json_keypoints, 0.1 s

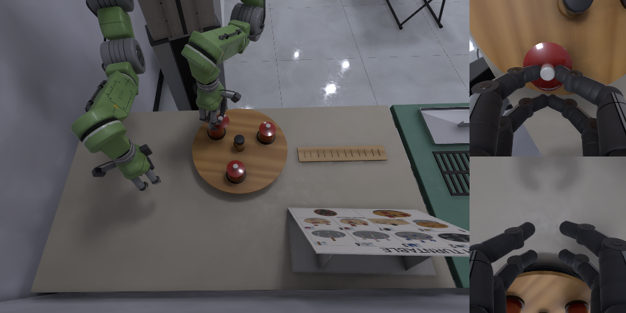R 427 -257 147, 0 0 -100, -98 -19 0, 26, tips 18 -21 147, 18 21 147, -18 21 147, -18 -21 147. L 303 -7 154, 0 1 -100, 78 -63 0, 10, tips 19 12 146, 18 -14 146, -18 -5 143, -18 6 143. Base. Camera 748 -76 774, -41 12 -90, 34 94 -3
{"right": {"points": [426.6, -257.3, 266.6, 449.4, -252.6, 146.7, 404.1, -261.5, 146.6], "thumb": [18.2, -21.1, 146.7], "index": [18.4, 21.0, 146.6], "middle": [-18.4, 20.6, 146.5], "ring": [-18.4, -20.8, 146.5]}, "left": {"points": [302.9, -7.4, 274.2, 314.8, -16.0, 154.2, 291.5, 2.9, 154.3], "thumb": [18.7, 12.4, 146.1], "index": [18.4, -13.6, 145.7], "middle": [-18.4, -5.1, 143.5], "ring": [-18.4, 6.1, 143.2]}, "base": [0.0, 0.0, 0.000]}

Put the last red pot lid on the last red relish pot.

{"right": {"points": [426.5, -257.0, 266.7, 449.3, -252.4, 146.7, 404.0, -261.3, 146.6], "thumb": [18.2, -20.5, 146.6], "index": [18.4, 21.0, 146.5], "middle": [-18.4, 19.9, 146.4], "ring": [-18.4, -21.0, 146.5]}, "left": {"points": [290.8, -23.3, 268.7, 298.2, -29.7, 148.7, 282.6, -17.1, 148.8], "thumb": [18.7, -0.8, 140.1], "index": [18.4, 4.6, 138.0], "middle": [-18.4, 6.4, 138.3], "ring": [-18.4, -5.3, 137.9]}, "base": [0.0, 0.1, 0.000]}
